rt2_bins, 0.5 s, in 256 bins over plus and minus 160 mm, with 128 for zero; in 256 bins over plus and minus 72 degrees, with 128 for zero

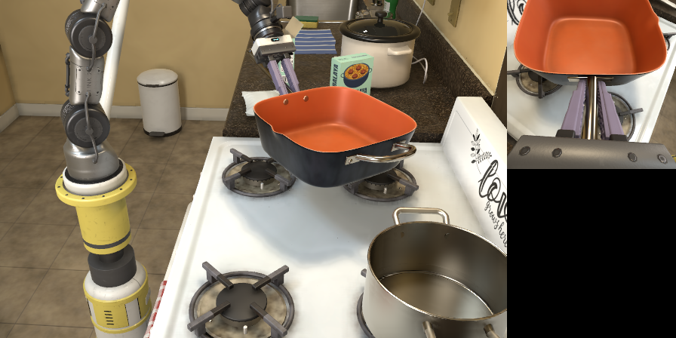R 432 35 182, 36 -66 -66, -87 -49 2, 17. Camera 431 -945 595, -7 86 -51, 100 8 -1

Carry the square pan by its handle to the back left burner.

0 166 158 111 129 129 163 255
